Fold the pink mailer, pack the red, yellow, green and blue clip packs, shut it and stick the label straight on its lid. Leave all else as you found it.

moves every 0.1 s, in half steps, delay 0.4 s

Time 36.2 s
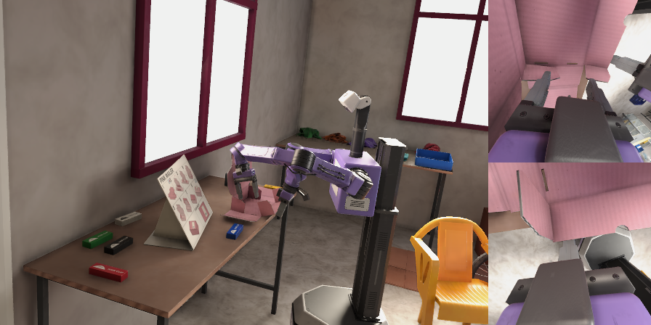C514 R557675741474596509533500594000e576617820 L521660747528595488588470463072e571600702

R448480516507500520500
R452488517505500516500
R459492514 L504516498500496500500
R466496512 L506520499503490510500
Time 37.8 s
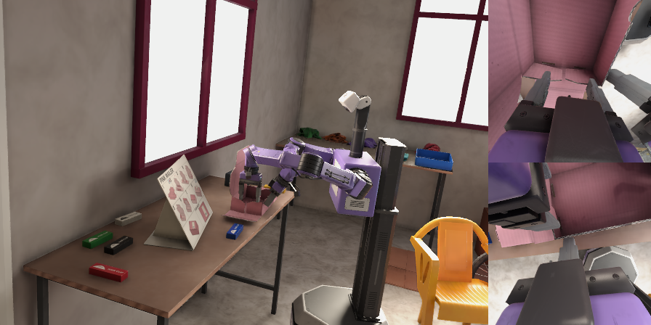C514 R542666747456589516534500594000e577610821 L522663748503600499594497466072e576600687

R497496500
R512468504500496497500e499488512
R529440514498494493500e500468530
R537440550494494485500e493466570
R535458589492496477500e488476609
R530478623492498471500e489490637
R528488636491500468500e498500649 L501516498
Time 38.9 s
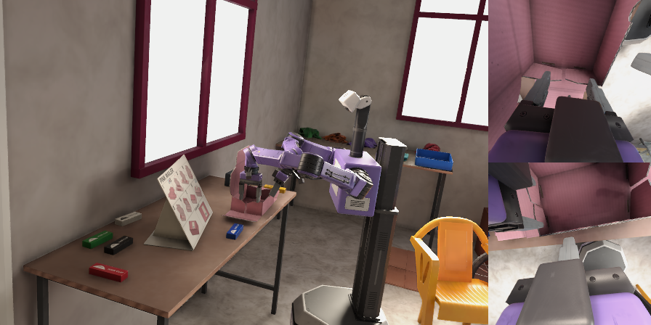C514 R549657762467594510530501595000e575605843 L522663748503600499594497466072e576600686

R497504643501500476500e543522615
R493504642502502477500e551518608
R490506643504502478500e553516595
R487508643506502479500e557516588
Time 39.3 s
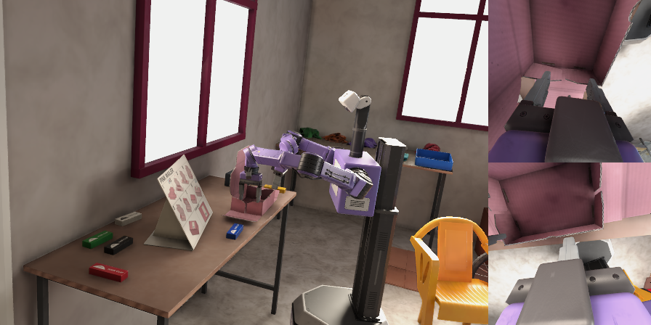C514 R553655782481598506531501595000e578607861 L522663748503600499594497466072e576600686

R483514642504500481500e559524582
R475522639504500485500e557530573
R465534636503500490500e553536562
R458546629e547538550
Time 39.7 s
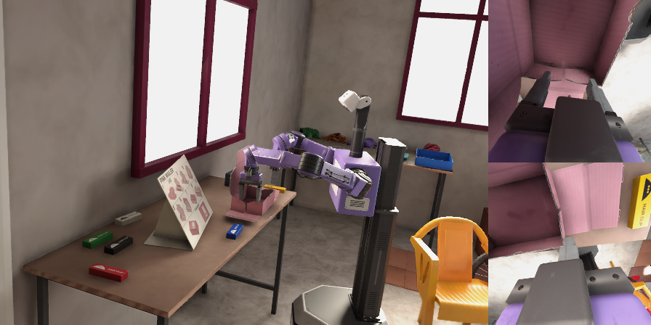C514 R552656808494600506531496595000e588611883 L522663748503600499594497466072e576600686

R461562608e538544539
R467570583e532546531
R478560553
R487540530
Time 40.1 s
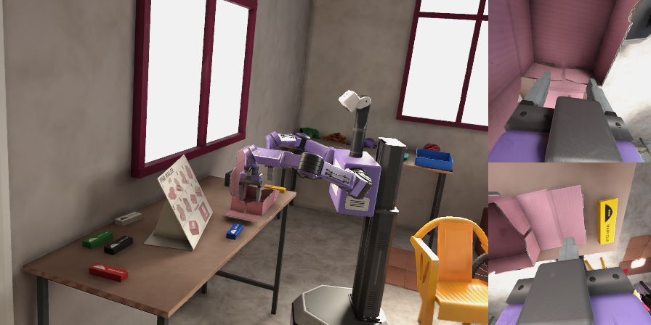C514 R548659831502600507531492595000e597617895 L522663748503600499594497466072e576600686

R493520512
hold
hold
R498502499
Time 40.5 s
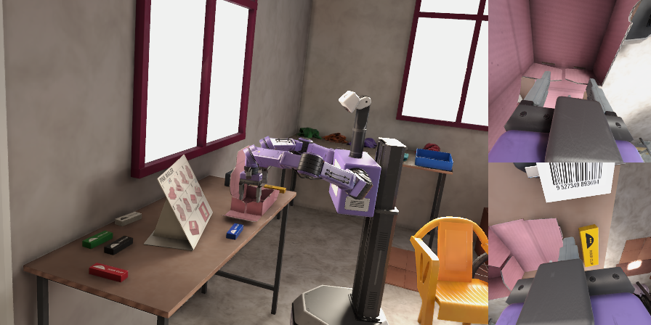C514 R543669845503600508531492595000e601623899 L522663748503600499594497466072e576600686

hold
hold
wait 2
R500500497
hold
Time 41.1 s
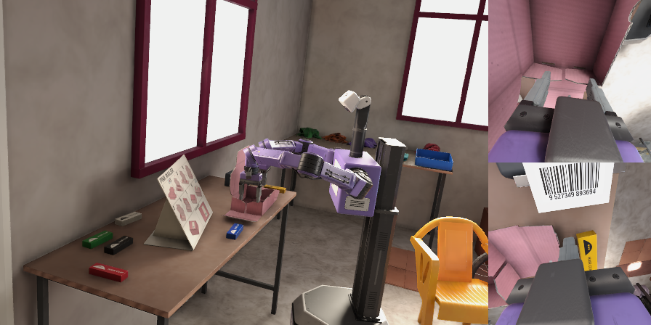C514 R543671846503600508531491595000e602623899 L522663748503600499594497466072e576600686

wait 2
R500516497
R499530494
R499544494
R499544492
R495532484
R492516477e487510490
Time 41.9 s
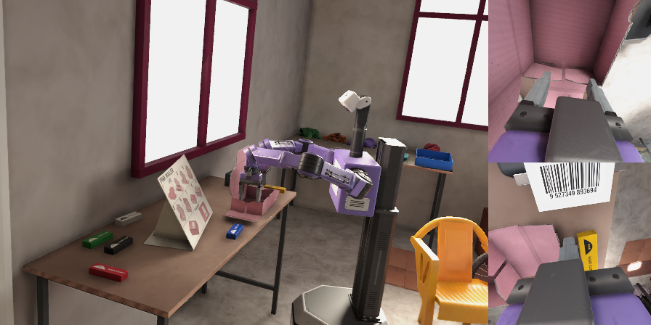C514 R543672845503600508531491595000e602624899 L522663748503600499594497466072e576600686

R491496478502500507500e488504493
R492482484503498512500e497498500
R493468482502498521500e507494508
R493456480497498528500e514492511
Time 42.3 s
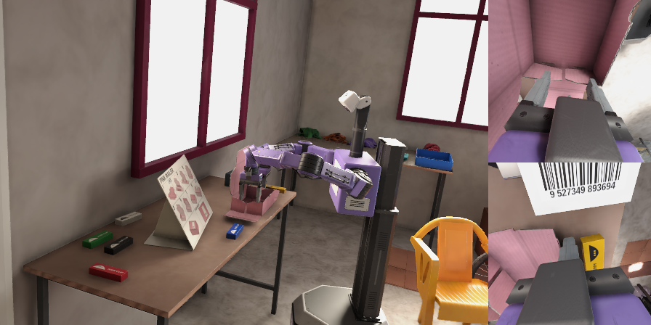C514 R543678844503600508531491595000e600626898 L522663748503600499594497466072e576600686

R493446472493498532500e519492514
R488436466489500534500
R487434458489500534500
R483434450489500534513
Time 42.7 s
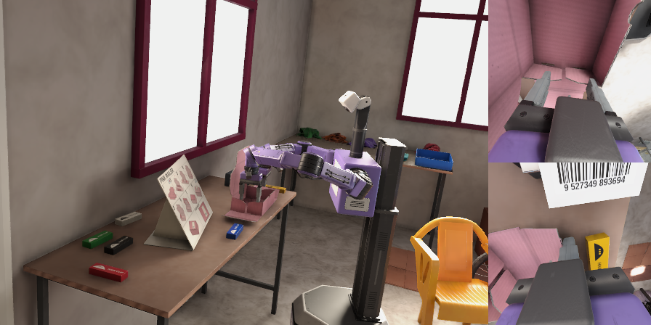C514 R542675841495599510531492595000e601625898 L522663747504600499594496466072e576600687

R484440448492500534500
R484448448493502532517
R484458451497502530500e484494488
R483466450500502527520e476498482
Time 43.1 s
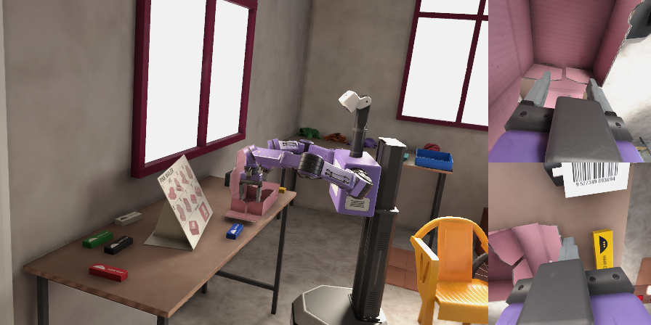C514 R540665836476597504531503595000e603623900 L522663747503600499594496466072e576600686

R484478448502502524500
R482488447503502520515
R482494444504502518500
R482496444507502518510
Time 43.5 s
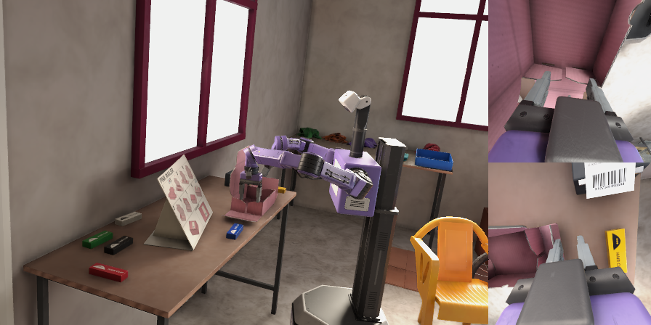C514 R538656828458591502531512594045e600621898 L522663747503600499594496466072e576600687

R482500447505502514500
R483506452e464500461
R484516455e468506463
R484526458e471512466
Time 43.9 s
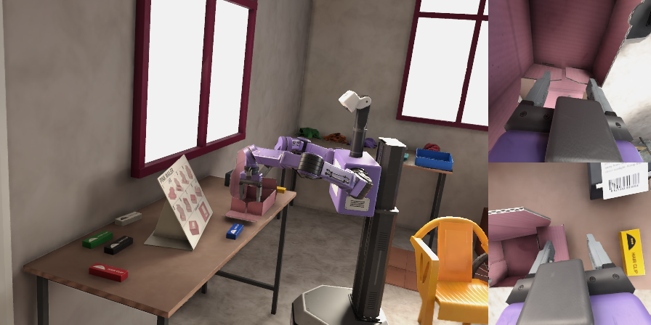C514 R536653820448585504531514594065e596620894 L522663747504600499594496466072e576600687

R486536462e474516468
R488542469501498498500
R491542478505498496500
R494542485511498496495
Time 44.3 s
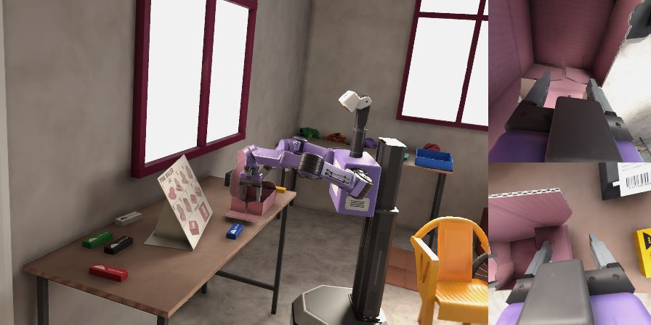C514 R533654811443582507531514594075e588620886 L522663747504600499594496466072e576600687

R495542486515500494500
R494544488518500493489
R494548488518500493500e478512463
R494554491518498493484
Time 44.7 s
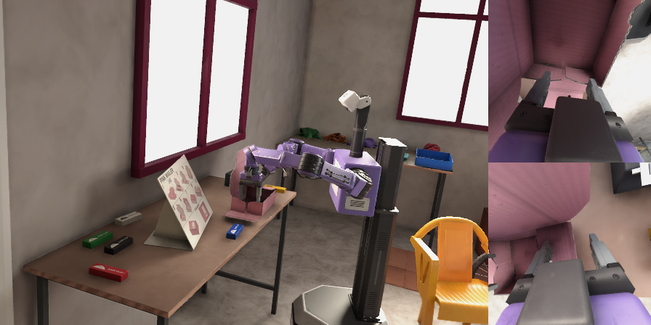C514 R531659806443582507531513594075e586622883 L522663747504600499594496466072e576600687

R493552492515500494500
R495544494512500494500
R496538492508500496500
R496536492507500498500
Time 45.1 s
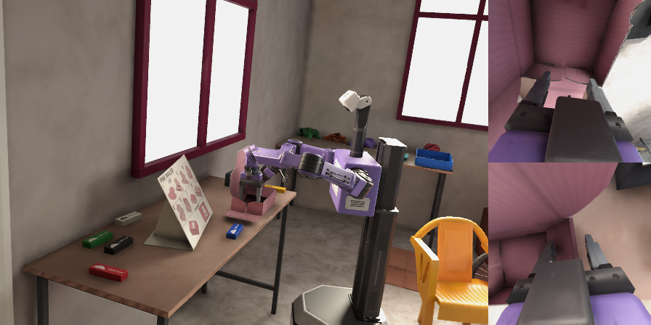C514 R531666804445583515531504595045e582623876 L522663748503600499594497466072e576600687

R496526495
hold
R497508498
hold
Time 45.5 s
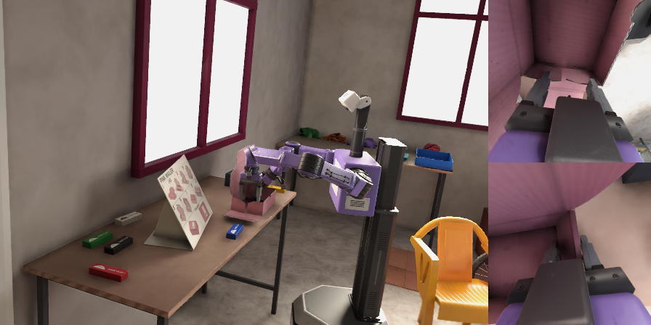C514 R530673803448583520531496595042e580625872 L522663748503600499594497466072e576600686

hold
R497506500501500498490 L500508500502496501500
R498504503501500498490 L500502500502494504500
R498504506502500501490 L499502502502494504500
R500502507502500501490e503506510
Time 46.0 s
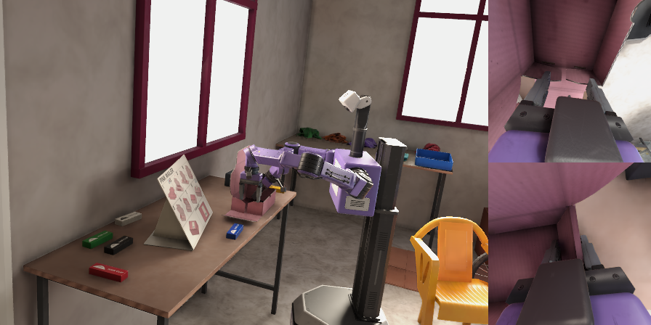C514 R530675802448583521531495595043e579625872 L522663748503600499594497466072e576600686

R501502508500500503490
R501502508498500503490
R501502508494500501490
R500504507493500500492
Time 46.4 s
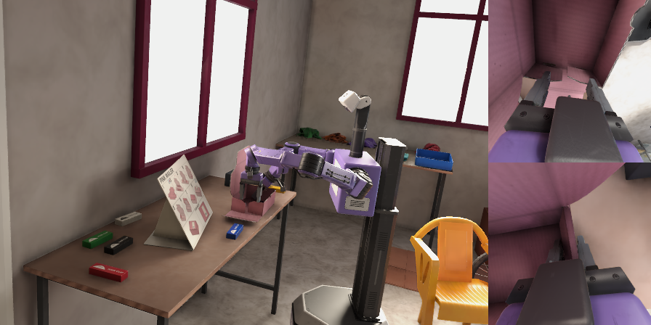C514 R530675803449583521531495595024e580625873 L522663748502600500595498469072e577599686

R498504506494500498493 L498506499500500500500
R498504506497502498494
R499504504500502497494
R499504504500502497494
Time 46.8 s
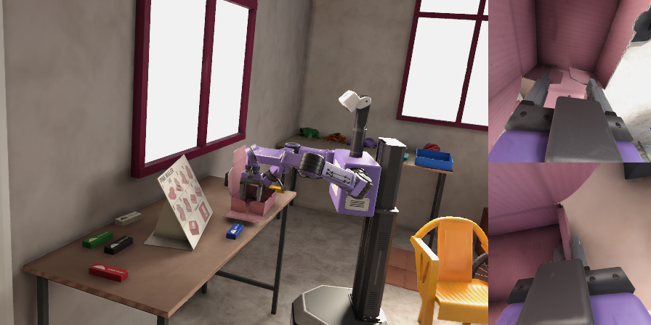C514 R531675804448583518530498595013e581626874 L522662748501600500595499469072e577599686

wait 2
R498508503501502498509
R496514505506502499500
R496518505507502500500
R495522506509502502500
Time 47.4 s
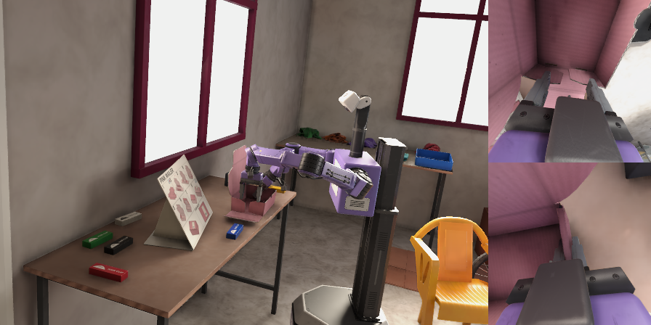C514 R531675804447583517530500595013e582626876 L522662748501600500595499469072e577599685

R495528506509502504500
R494532508511502506509
R494536508514502505500
R492538507514502505500e492516484
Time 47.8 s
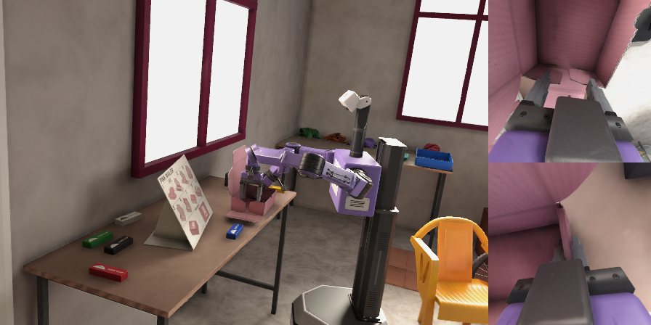C514 R531675804448583518530499595014e581626875 L522662748501600500595499469072e577599686

Re494520488
R494536505511502506500
R494536505509502504509 L496508499
hold
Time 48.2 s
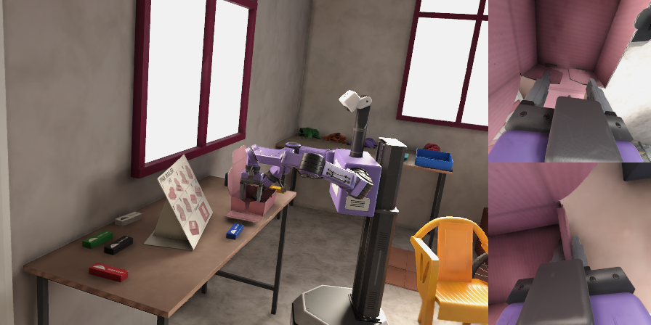C514 R530676805446582520530496595015e581626874 L522662748500600500595500469072e577599686

R494536505508502506500
hold
hold
hold
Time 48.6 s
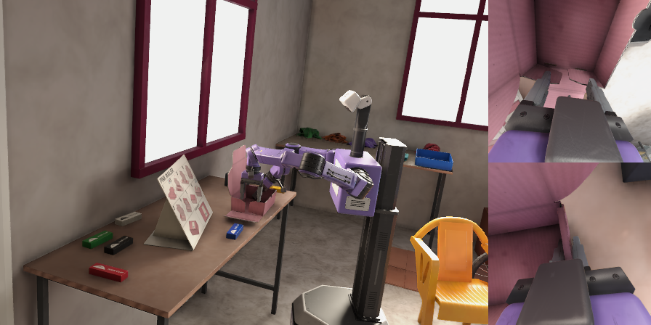C514 R530676805447582521530495595015e581627874 L523662748500600500595500469072e577599685

R494526501504502505504 L496496499500498500500
R497518498498500503500 L494484498500492500495
R498510493493500502500 L476464485499474502500
R499504492494498501500 L460452470499452502495
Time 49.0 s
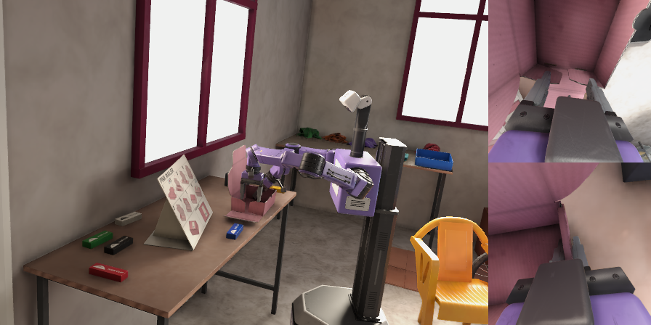C514 R530676805447582521530495595015e580627874 L523662748500600500595500469072e577599685

R499502492494498501504 L452462451498430503500e510478503
L456480439498414506495e511482496
L461496433498404506500e510486493
L463500432498400506495e511484496
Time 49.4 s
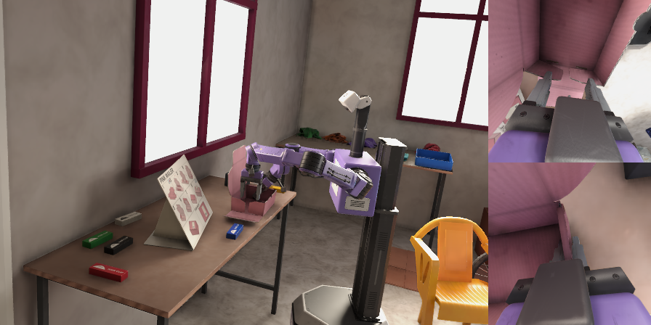C514 R530676804447583518530499595014e581627875 L520658746500600499598500481061e578596686

L463502432496398505500e510484500
L465502431496398505495e508484503
L465502431496398505500e505486506
L464506428495400506495e502490507
